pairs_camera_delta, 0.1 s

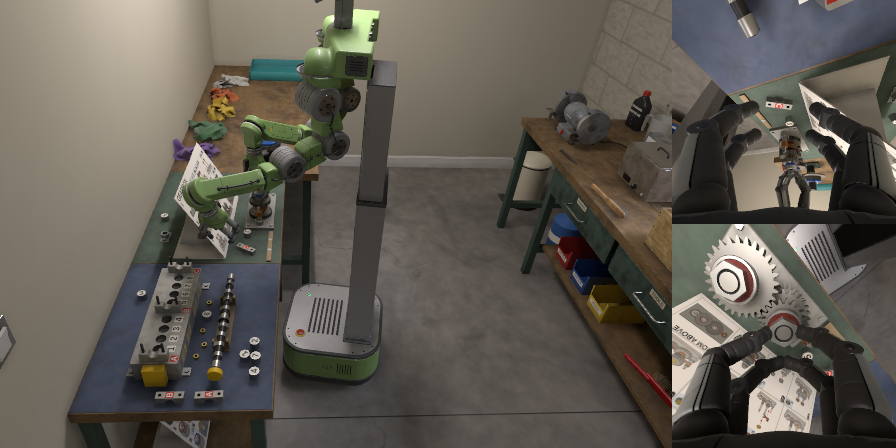R -316 -148 2000, -5 81 58, 76 40 -50, 23, tips 18 -19 146, 18 20 146, -18 4 141, -18 -5 141. L -386 34 1723, 9 51 86, -95 -23 23, 55, tips 19 36 146, 18 -36 146, -18 -35 146, -18 35 147. Base. Camera 2023, 5 -81 -58

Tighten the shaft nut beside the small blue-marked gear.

R: position x=-5 y=-5 z=+5 rotation rx=-1.3 ry=+24.0 rz=+17.2 grip=-15 thumb thumb_x=+0 thumb_y=+33 thumb_z=-19 index index_x=+0 index_y=-47 index_z=-30 middle middle_x=+0 middle_y=-28 middle_z=-19 ring ring_x=+0 ring_y=+28 ring_z=-19 | L: position x=+0 y=+0 z=+0 grip=+1 thumb thumb_x=+0 thumb_y=+0 thumb_z=+0 index index_x=+0 index_y=+0 index_z=+0 middle middle_x=+0 middle_y=+0 middle_z=+0 ring ring_x=+0 ring_y=-1 ring_z=+0 | base forward=+0 left=+0 turn_left=+0.0
